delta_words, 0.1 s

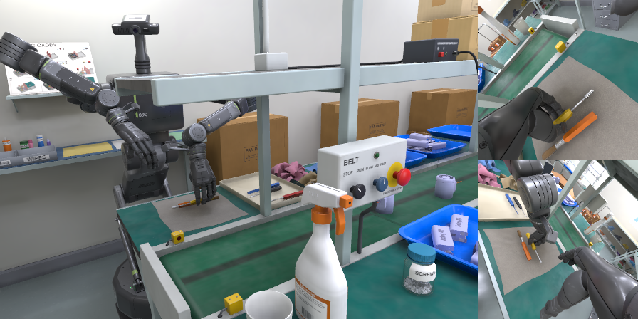R -333 287 1040, 0 100 0, 88 0 -48, 96, tips 15 -12 123, 21 106 124, 4 106 125, -13 107 122, -28 104 102. L -159 430 1052, -6 98 19, -32 -20 92, 12, tips 15 -33 125, 21 -61 126, 4 -59 125, -12 -55 122, -28 -57 110. Base. Camera 461, -1 27 96, 100 5 0

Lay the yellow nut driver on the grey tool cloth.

R right 0 L left 1 down 2 tipaway 0 close 12t499483495i499510497m500503499r500504499l500500500 B500500500
